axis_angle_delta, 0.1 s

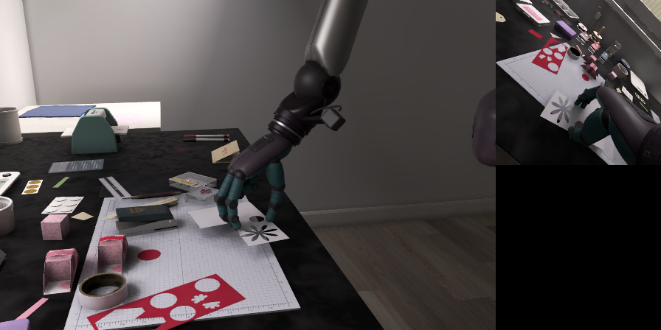R 437 236 36, -2 2 -100, 56 83 1, 47, tips 14 21 124, 24 82 125, 6 84 125, -10 41 57, -22 40 52. Camera 45 820 344, 55 -78 -30, -82 -57 0

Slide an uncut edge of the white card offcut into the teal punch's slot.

position: 2.5 -2.0 -0.3; rotation: 0.71 0.60 -0.36 0.1; gripper: 3.2; thumb: 0.1 0.8 -0.1; index: -0.1 -0.6 0.0; middle: 0.0 -0.2 0.0; ring: 0.0 0.1 -0.1; little: 0.0 0.0 -0.1
